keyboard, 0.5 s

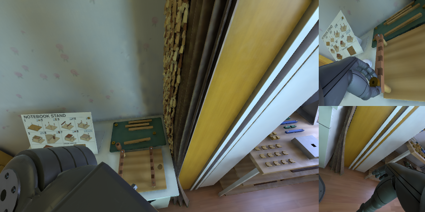R 311 863 -92, -3 100 -9, 31 10 95, 81, tips 13 -10 103, 18 89 104, 3 90 105, -11 90 102, -24 88 86. L -215 757 173, 0 100 1, 62 1 -78, 18, tips 14 -23 104, 20 -53 105, 5 -53 104, -9 -34 54, -18 -33 48. Base. Head 35 45. Camera 1596, 0 70 71, 100 0 0

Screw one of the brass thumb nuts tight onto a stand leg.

L> e45 x16 index 0 1 1 middle 1 2 0 ring 0 0 -3 little 0 0 -2
